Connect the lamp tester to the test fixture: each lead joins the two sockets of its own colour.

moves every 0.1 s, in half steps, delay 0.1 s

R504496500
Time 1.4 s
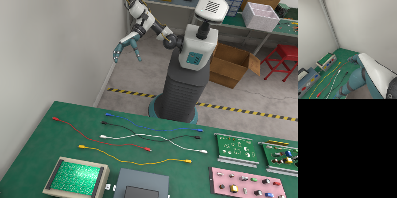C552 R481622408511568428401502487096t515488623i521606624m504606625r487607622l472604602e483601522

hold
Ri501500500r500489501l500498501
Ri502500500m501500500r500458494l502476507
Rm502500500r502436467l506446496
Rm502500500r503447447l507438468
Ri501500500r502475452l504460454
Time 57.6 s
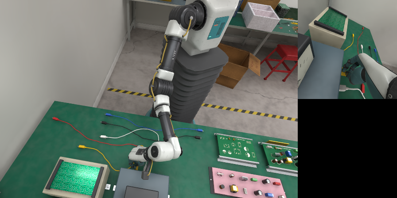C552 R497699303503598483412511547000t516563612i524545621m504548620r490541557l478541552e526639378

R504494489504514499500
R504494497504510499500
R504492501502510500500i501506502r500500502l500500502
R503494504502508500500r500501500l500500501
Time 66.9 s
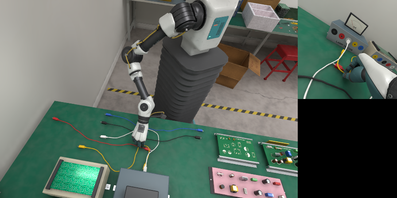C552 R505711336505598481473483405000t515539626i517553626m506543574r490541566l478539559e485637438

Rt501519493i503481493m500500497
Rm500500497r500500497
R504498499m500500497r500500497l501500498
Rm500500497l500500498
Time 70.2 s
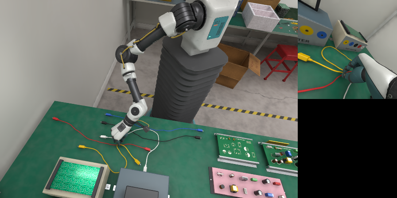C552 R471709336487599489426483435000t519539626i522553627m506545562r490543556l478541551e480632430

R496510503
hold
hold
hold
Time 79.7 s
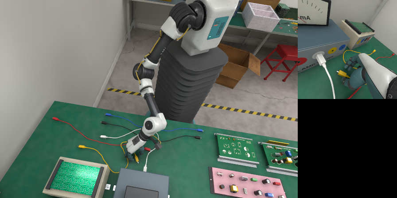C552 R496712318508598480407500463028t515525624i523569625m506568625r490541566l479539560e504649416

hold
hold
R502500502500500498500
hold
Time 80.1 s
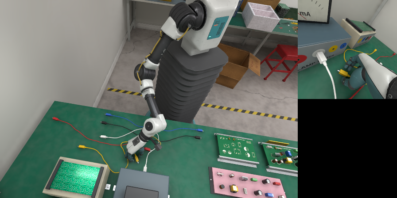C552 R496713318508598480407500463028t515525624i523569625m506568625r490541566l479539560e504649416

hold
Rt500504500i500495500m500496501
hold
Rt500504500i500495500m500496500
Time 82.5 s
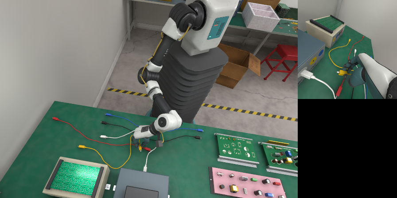C552 R501695329495598481403500525003t512538623i529554625m509557625r490541557l479540552e512651410

R505508493502524500500t505511498i493493498m497492497
R502506489502512500500t505508499i496492498m499494498r499501499l500501499
Rt505506499i497493498m499496498r499502500l500501500
Rt504506499i498494498m499498499r499501501l500500501
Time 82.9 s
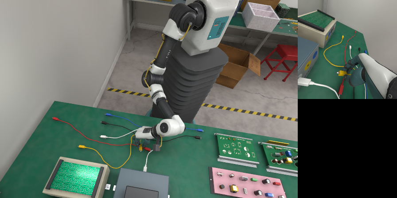C552 R501696328493598484408500538006t512535624i525556627m506556626r490542556l478541550e515651405

Rt503505499r500500503l501499502
Rr500499503l501499503
Ri498495498m500499500r500499503l501499503
R500498498t502504499m501500500r500499503l500499503
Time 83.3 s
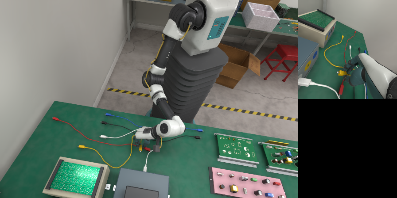C552 R501696328493598484408499538007t512534625i525556627m506556625r490542558l479541553e515652405

R497500482506502499500r500499503
R493502461512506498500l500500502
R491504439518508499500t503504499i499496499r500499502l501500502
R489506431520508498500
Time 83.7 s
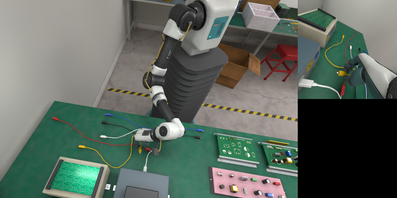C552 R500697324494599489409499540007t512534625i524556626m507556626r490541562l478540556e519649396

R492504438516504499500r500500502
R495502452t502503499l500500501
R498502466
R497500474
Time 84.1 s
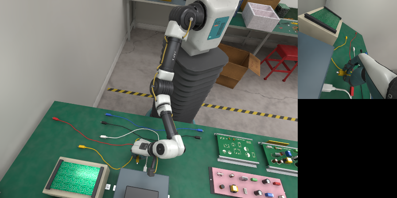C552 R498699312495600499410496543008t513534625i525556627m507556625r490541564l479540557e527643382

R497498486
Rt501507498i499495498
Rt501508498r500500499l501500499
Rr500500498l501500498
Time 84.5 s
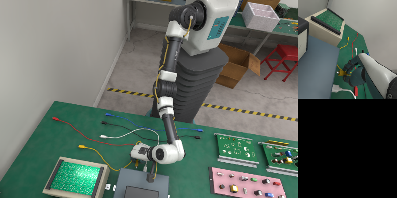C552 R498699309495600499410496542007t512534624i525556627m507556625r490541564l478540558e528641380

Rt502508498m500499499r500500497
Rt502509498i498494498m499498499r500500497l500500498
Rr500500497l500500498
R501494504t502510497i498493498m500497499l500500498
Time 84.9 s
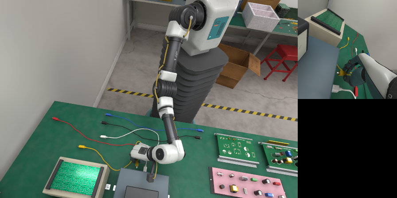C552 R498699309494600498410496542006t512535624i525556626m506557625r490541561l479540555e528641380

Rt502509497m500497499r500501498l500501498
Rt502508498i499493498r500501498
Rt502506498i499494498m500498499
Rt502506499r500501500
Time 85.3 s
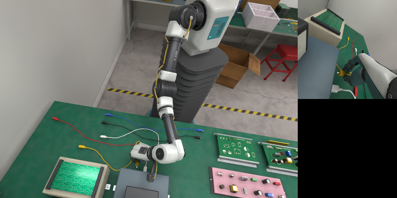C552 R498699310494600498410496542006t511535624i525556627m506557626r490542558l478541553e528642380

Rt502505499r500500501l501500501
R500496500498502500500i498495499r500500502
R499496496492502501500m500499500
R500496490490502500500
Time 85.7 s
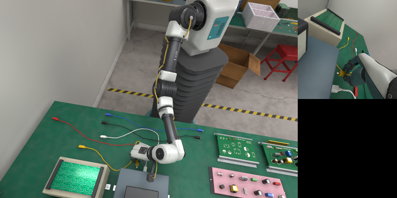C552 R498699309494600498410496543007t511535624i525556627m507557625r490542559l479541554e528642380

R500496488490500500500t503505499l500499501
R499496486492502501500t503504499r500499501
R499496486496504501500r500499502l500499502
R501496486498506500500i499495498
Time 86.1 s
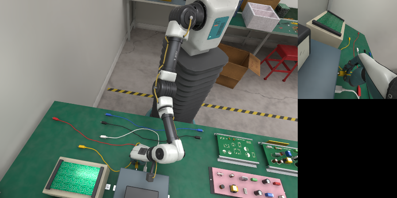C552 R497699306493599492410498544007t512534624i525556627m507556626r490541560l479540555e529641379

R502496487500508500500t503504499r500500502l500500502
R504496489498506500500i499496498
R504494491t503503500r500500502
Rt503504499m500496498
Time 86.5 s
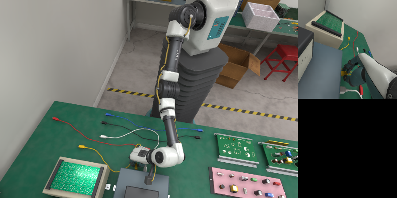C552 R497699305493599492413497548008t512535624i525557627m507559627r490541563l478540557e531638375

Rt503507498i498493498m500494497r500500499
Rr500500497l501500498
R503492493t503508498i498492497m499493497
R502492489500498500500t503509498i498491497m499492497r500500497l501501498
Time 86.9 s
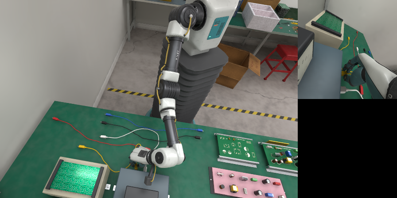C552 R497699305493599492413497549007t512536624i525557627m507559626r490541562l479540556e531638375

R501490484502498500500r500500497l500501498
R503490483502500500500t504511497m500491496l500501498
R504492487t506508498i498493498m500494497r500501497l500500498
R504496497500504500500t504501500i499502499m500499499l500501498
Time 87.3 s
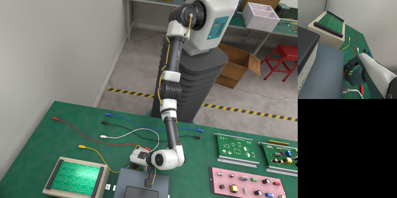C552 R497699302493600494412497548000t513543622i524550625m506553624r490541559l479541553e533635371

Rt502495502i501506501m500503501r500499506l500500504
R502494510500500500500i500506501l500499505
R501496514500496500500l500499504
R500496512i500501500r499501503l500500502
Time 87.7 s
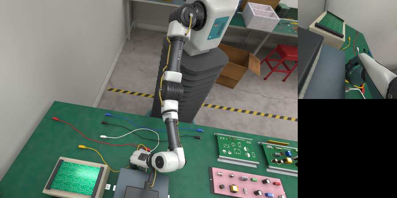C552 R497699302493600494413497549002t515539624i524555625m506556625r491540563l479540557e532636372

Rr500500502l500500502
Rr500500502
hold
Rl501499501
R502494512t500487500i500512500m500512500
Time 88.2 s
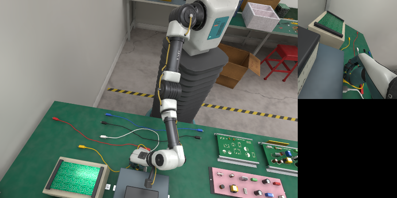C552 R497699303493600494412497548003t515538624i524556625m506556625r490540566l478540559e532636373

R503492526i500513500
R497492547500496500500
R487492570500490500500
R478492577500486500500t500499500
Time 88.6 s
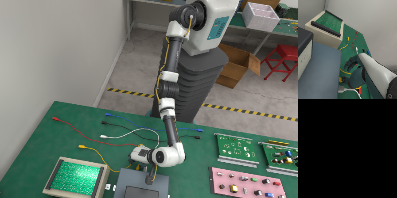C552 R497698309493600494412497547027t515526624i524568625m506568625r490540566l479539560e525643383

R478492569500486500500
R484494544500490500500
R494496522
R499496506500498500500
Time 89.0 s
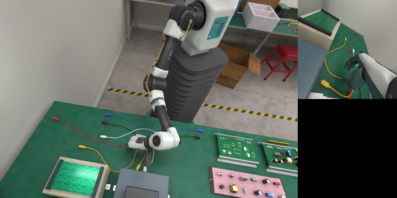C552 R493697320494600493408497539028t515525624i524569625m506568625r490540566l479539560e516647395

hold
hold
hold
hold
Rt500499501i500502501
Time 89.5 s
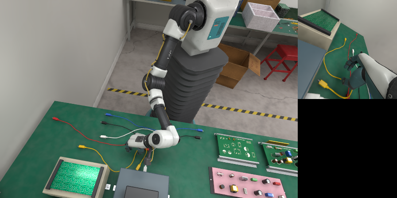C552 R493697320494600493408497539028t515525624i524569625m506568625r490540566l479539560e515647395

Rt500491502i499511503m499493496
Rt500478502i496524502m499479478
Rt500469499i492531498m500477461
Rt500471497i493526496m501486459
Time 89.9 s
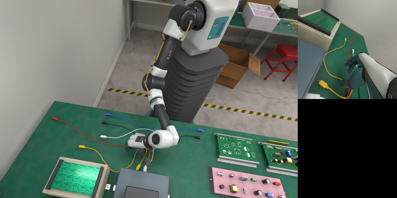C552 R493697320494600493408497539048t515506627i520591628m505548604r490540566l479539560e515647395

Ri495515496m501495471
Rm500499488
Rm500499495
hold
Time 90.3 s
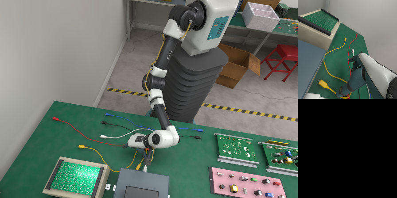C552 R493697320494600493408497539071t515488623i515606624m506543576r490540566l479539560e515647395

R502494502500496500500t500516501i499489501
R503488504500490500500
R505482507498480502500t500514501i500487501
R507484513498470502500t500511500i500487500
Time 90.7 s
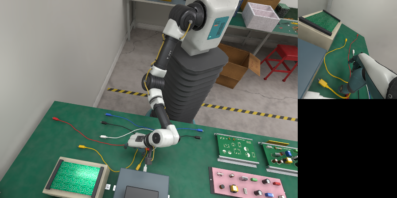C552 R494696321494600492406497533050t515503624i515594625m506544575r490540566l479539560e514648397

R509488517499462504500t500513500i500486500
R509490517499458504500t500513500i500487500
R511492516496456503500t500511500i500487500
R511492516496456503500t500509500i500488500
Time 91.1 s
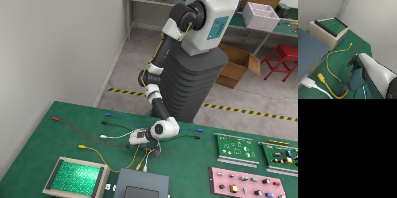C552 R495694323494599490400495507029t515517625i515578625m506544575r490540566l479539560e509649406

R511494516496458503500t500508500i500488500
R511492516499458504500t500509500i500489500
R511494516499458504500t500509500i500495500
R513494516498458502500t500504500i500495500
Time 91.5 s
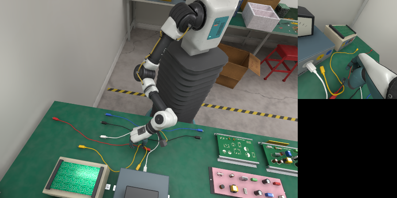C552 R497693326495599487403492478012t515527625i515565625m506543575r490540566l479539560e502648416

R513496516496458503500t500502500i500499500
R511496516496456503500t501511496i502487496m500500498r500500499l500500499
R511502516496456503500t500502499i500498499m500500499r499500500l499500500
R511504516498458502500t501515495i502486495m500500498r500501498l500500499
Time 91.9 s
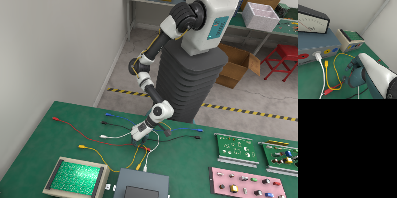C552 R500693329497599484413490451000t515535623i516557623m506543573r490540566l479539559e493644425

R511506516498458502500t503522491i504479491m500500497r500500497l500500497
R511506514497458505500t504531485i506471485
R511508514497458505500t499490503i498511504m500500502r500500502l500500501
R513508514496458503500i498513504m500500502r500500502l500500502
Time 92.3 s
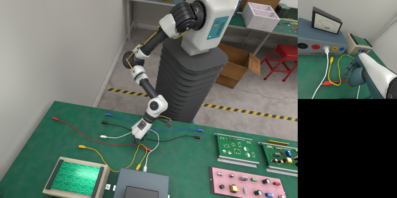C552 R501695332499598482428487432000t515542621i517550622m506543571r490540563l479539557e487640430

R513506516498458502500t499489503m500500502
R513506514498458502500t500493502m500500501r500500501l500500501
R511508514499458504500t500498501
R508514513496458503500
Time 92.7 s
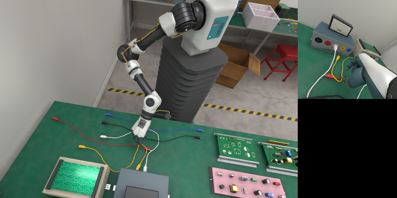C552 R504697335502598481454485413008t515530624i515563625m506544574r490540566l478539559e478630434

R508518511498464502500
R507522507498472502500
R505518503498484502500
R502512502500492500500
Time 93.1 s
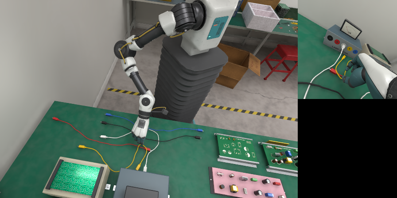C552 R505701336504598481471483406008t515531625i515563625m506544574r490540566l478539559e476627435

hold
hold
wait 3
R503498495
hold
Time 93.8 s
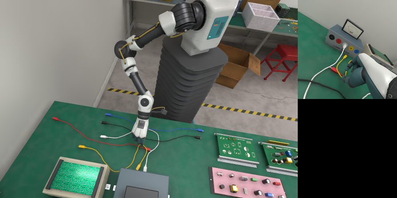C552 R505702336505598481473483405008t515531625i515563625m506544574r490540566l478539559e476628435

hold
hold
R500512500500510500500
R498526498500520500500
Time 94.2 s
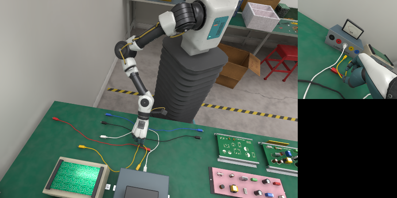C552 R505702336505598481473483405007t515531625i515563625m506544574r490540566l478539559e478629436

R498538498500524500500
R500536498500522500500
R500530500
R502520500
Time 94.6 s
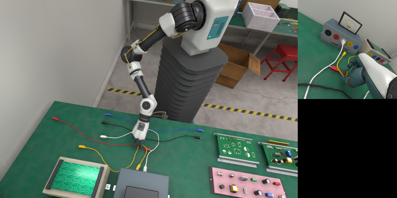C552 R504709336503598481459484410007t515531625i515563625m506544574r490540566l478539559e487639438

R502510500
hold
R502498500
hold
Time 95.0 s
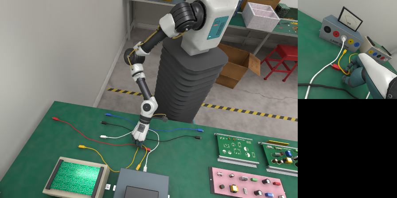C552 R504712336503598481458483411007t515531625i515563625m506544574r490540566l478539559e488640438

hold
Rt500506500i500496500
hold
Rt500506500
Rt500505500i500496500
Rt500505500i500496500
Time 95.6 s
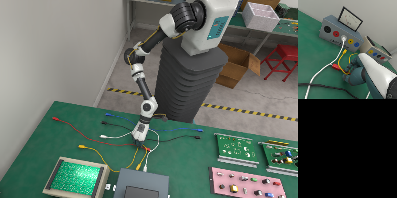C552 R504712336503598481458483411000t515537625i516559625m506543574r490540566l478539559e488640438

Rt500505500i500496500
Rt500506500i501495500
Rt500507500i501495500
Ri501494499
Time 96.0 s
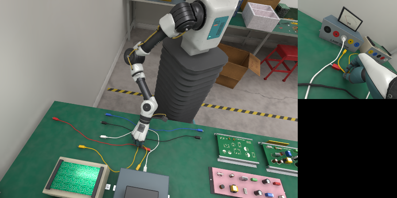C552 R504712336503598481458483411000t515540625i516556626m506543574r490540566l478539559e488640438

Rt500507499i501492498
Rt500509497i501493498
Rt501515496i502487496m500500499r500500498l501500499
Rt502520493i503482493m500500497r500500497l501500497
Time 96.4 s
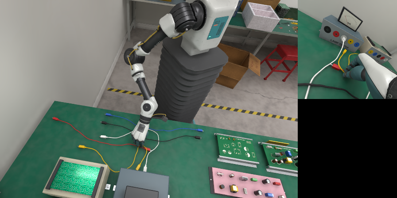C552 R504711336503598481458483411000t515541626i516556627m506544574r490540566l478539559e488640438

Rt502522493i504480493
Rm500500497r500500497
Rm500500497r500500497l501500498
Ri492485494m500500497l501501498
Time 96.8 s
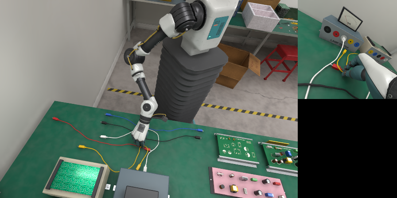C552 R504711336502598481458483411000t518544626i528549625m506544571r490540562l479539556e488640438

Ri493489495m500500497r500500497l501501498
Rm500500497r500500497l500500498
Ri499488494l500500498
R500494500500502502500m501500497r500501497l500500498
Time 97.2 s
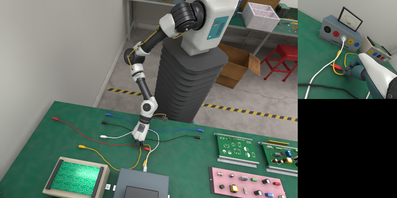C552 R504711336503598481458483411000t510549623i519547624m506546569r491540559l479540554e488640438

R498488502500504502500
R491482506500510502500m501500497l500501499
R482480512500516502500r499501499
R471480518500526502500i502489495r499501499l500501499
